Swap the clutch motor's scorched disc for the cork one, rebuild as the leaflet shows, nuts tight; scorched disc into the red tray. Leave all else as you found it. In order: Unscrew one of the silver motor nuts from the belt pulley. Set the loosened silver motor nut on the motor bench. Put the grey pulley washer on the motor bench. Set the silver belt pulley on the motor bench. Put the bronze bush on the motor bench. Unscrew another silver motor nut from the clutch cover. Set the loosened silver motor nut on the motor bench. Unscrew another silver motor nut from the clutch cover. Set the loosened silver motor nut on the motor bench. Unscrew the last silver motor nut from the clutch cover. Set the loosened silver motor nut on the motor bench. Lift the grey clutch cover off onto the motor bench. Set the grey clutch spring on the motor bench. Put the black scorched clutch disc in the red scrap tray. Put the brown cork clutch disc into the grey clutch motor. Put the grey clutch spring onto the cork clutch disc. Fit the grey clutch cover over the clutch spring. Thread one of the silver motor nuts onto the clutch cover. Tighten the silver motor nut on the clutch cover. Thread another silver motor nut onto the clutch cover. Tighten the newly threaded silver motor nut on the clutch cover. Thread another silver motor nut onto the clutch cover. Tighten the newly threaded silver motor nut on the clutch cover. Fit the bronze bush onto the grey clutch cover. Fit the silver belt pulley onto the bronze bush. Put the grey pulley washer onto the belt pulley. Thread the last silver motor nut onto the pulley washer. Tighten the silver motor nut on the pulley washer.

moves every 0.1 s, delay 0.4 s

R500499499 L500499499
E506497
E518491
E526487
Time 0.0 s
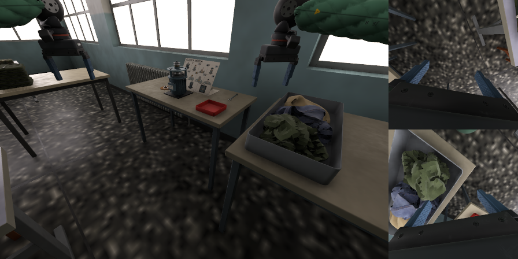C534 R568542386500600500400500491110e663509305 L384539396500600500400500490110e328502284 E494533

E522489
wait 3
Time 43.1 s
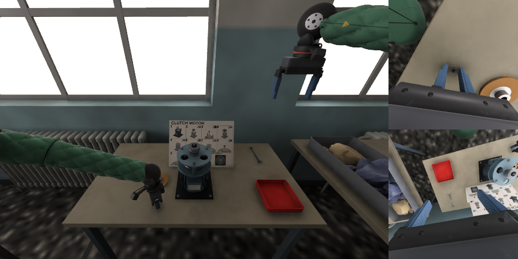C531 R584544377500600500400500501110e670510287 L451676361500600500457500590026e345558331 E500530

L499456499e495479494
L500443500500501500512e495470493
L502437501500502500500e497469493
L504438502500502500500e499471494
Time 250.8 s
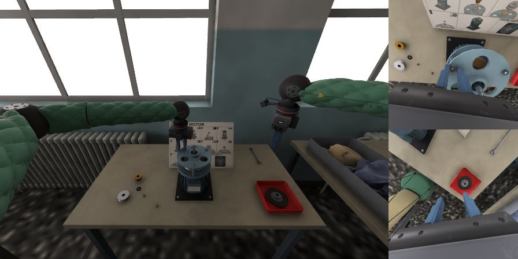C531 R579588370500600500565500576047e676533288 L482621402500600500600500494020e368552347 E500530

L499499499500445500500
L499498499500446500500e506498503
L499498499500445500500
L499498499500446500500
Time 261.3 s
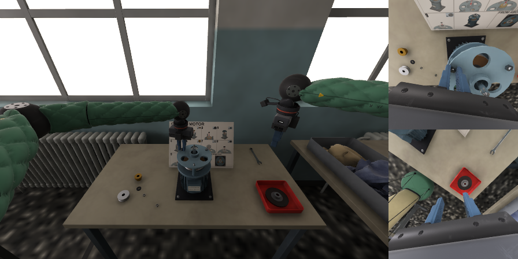C531 R579588370500600500565500576047e676534288 L482622402500600500596500472014e369552347 E500530

hold
L499498499
L499491499500496500500
L498480498500490500500
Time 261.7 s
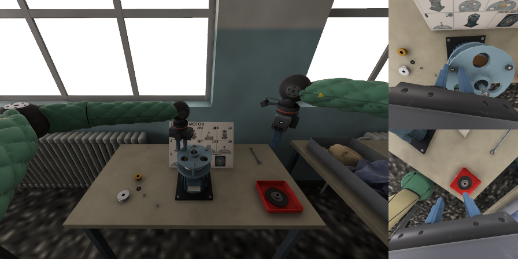C531 R579588370500600500565500576047e676533288 L482622402500600500596500472026e368551347 E500530

L487475492501478500500
L471478484501464500500e477491485
L457489477500457499500e466496477
L448499473500454499500e459500470
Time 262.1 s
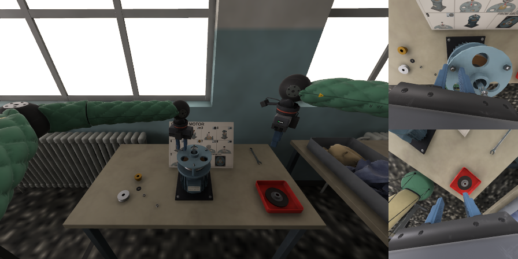C531 R579588370500600500565500576047e676533288 L482619402500600499597500477026e368551347 E500530

L446509472499453500500
L449516473499454500500
L452524474500455500500e466514468
L456531476500455500500e468515468
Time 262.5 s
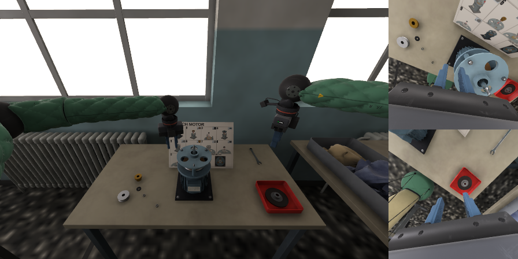C531 R579588370500600500565500576047e676533288 L468613395500600500595500531026e357547340 E500530

L461539479499454500500e476519474
L467547482499453500500e481522479
L475551486500454500500e489523487
L481556489500454500500
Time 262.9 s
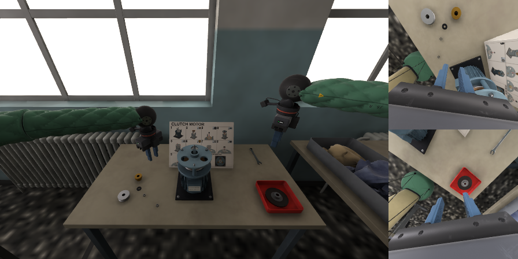C531 R580588370500600500565500576047e677534288 L449620385500600500559499581026e338550324 E500530

L488559493500455500500
L494557496500459500500
L498550497500471500500e508523508
L499535499
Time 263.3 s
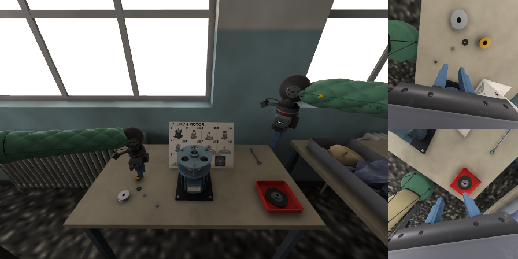C531 R580588370500600500565500576047e677533289 L433643377500600500483500599026e329558313 E500530

L500520499501498500500
L500508498
L500500499500500500500
hold
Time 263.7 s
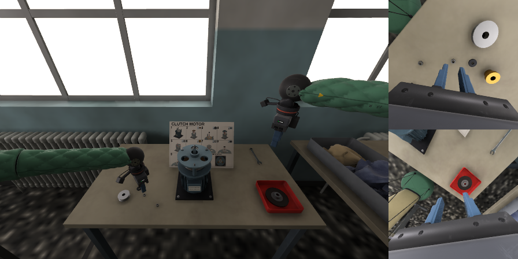C531 R580588370500600500565500576047e677534288 L431667375500600500437500578026e329570312 E500530

hold
L500502500500501500500
L500509499500503500500
L500513499500503500500
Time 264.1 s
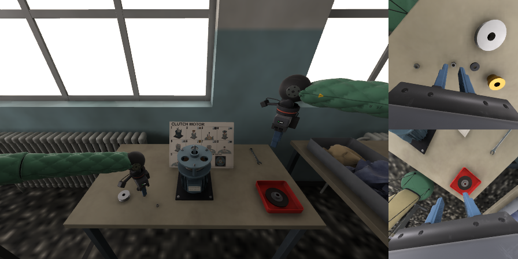C531 R580588370500600500565500576047e677534288 L431671375500600500437500578026e329573313 E500530

L500514499
L500511499
L499505499501501500474
hold
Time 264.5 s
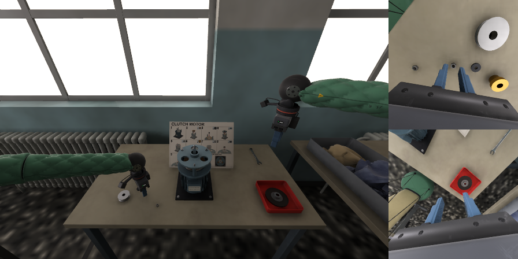C531 R580588370500600500565500576047e677534289 L431673376500600500438500579026e330574313 E500530

L499499499500500500500
hold
hold
hold
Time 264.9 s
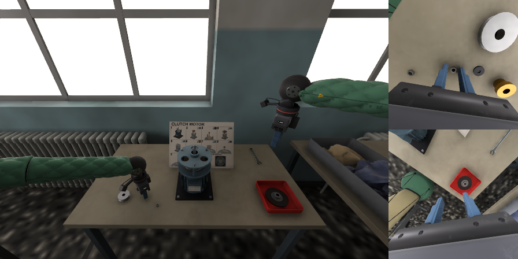C531 R580588370500600500565500576047e677534288 L431678375500600500440500580026e331576314 E500530

L500485499
L500468499500498500500e499487501
L500451499500487500500e497481499
L502440498500475500500e495479497
L505435499500467499500e498480499
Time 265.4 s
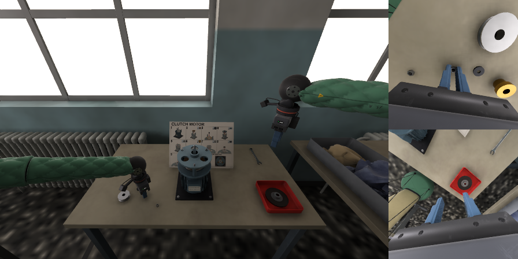C531 R580588370500600500565500576047e677534289 L431678376500600500440500580012e331576314 E500530

L510435499500464500500e503480505
L519438499499462500500e509480513
L527442499499462500500e514483520
L537448499500462500500e523484528
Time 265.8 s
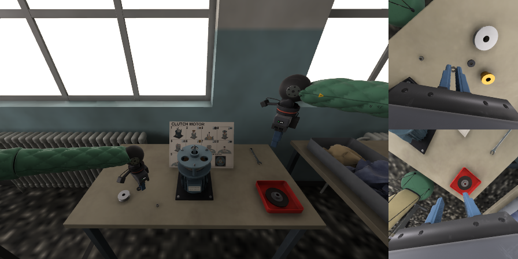C531 R580588370500600500565500576047e677533288 L431658375500600500426500567012e328568311 E500530

L546456498500462500500e530484535
L554464499500463499500e536486539
L558474499500463499500e543488542
L561484498500462500500e547493543
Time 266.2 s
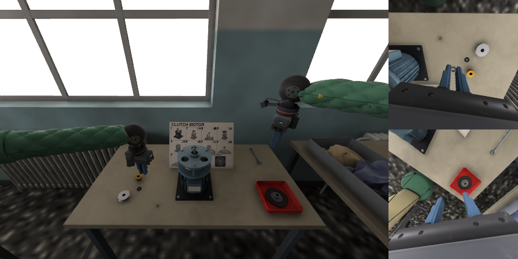C531 R580588370500600500565500576047e677534289 L439632376500600500401500516012e330559315 E500530

L563487498500462500500e552496543
L563495497500462499500e555498540
L559499498501463499500
L547505498501467499500
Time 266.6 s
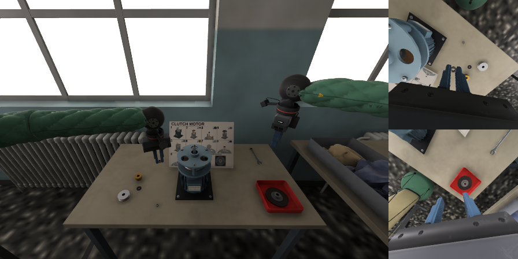C531 R580588370500600500565500576047e676534289 L458617375500600500406500466012e344551330 E500530

L529510498500473499500
L512507499500484499500
hold
hold
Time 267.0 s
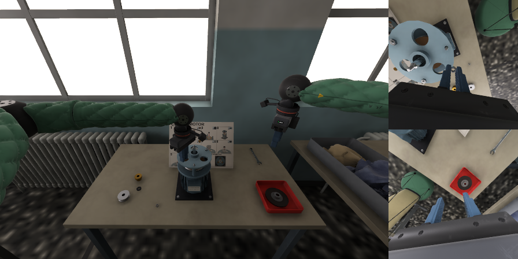C531 R579588370500600500565500576047e676533288 L489613374499600500446499416012e367549347 E500530

hold
hold
hold
L499501499
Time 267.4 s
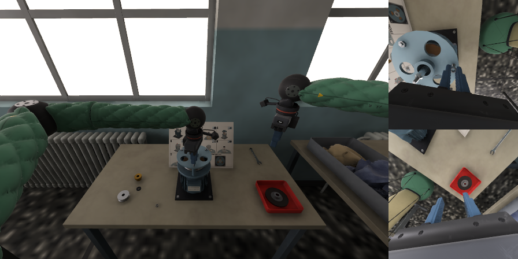C531 R579588370500600500565500576047e676533288 L497616374500600500469500405012e374551350 E500530

L499502499
L499505499
L499507499
L499508499
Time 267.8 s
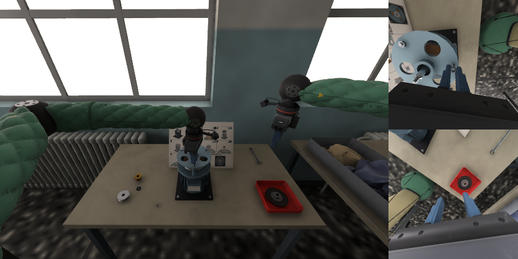C531 R579588370500600500565500576047e676533288 L497616374500600500469500405012e374551351 E500530

L499506499
Le504501502
L500500499
hold
